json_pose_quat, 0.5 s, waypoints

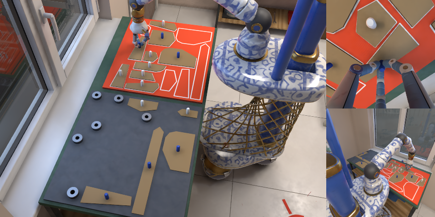R 621 -71 43, -1 2 -100, 98 19 0, 9, tips 0 -10 146, 12 7 146, -12 7 146. Base. Camera 227 1268 1233, 12 -61 -78, -98 -20 0
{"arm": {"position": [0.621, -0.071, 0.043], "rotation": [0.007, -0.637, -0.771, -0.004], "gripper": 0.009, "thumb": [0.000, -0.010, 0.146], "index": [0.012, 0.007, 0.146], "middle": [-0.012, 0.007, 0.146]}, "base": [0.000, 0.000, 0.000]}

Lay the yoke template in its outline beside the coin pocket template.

{"arm": {"gripper": 0.021, "thumb": [0.000, -0.019, 0.146], "index": [0.018, 0.011, 0.147], "middle": [-0.019, 0.010, 0.147]}}
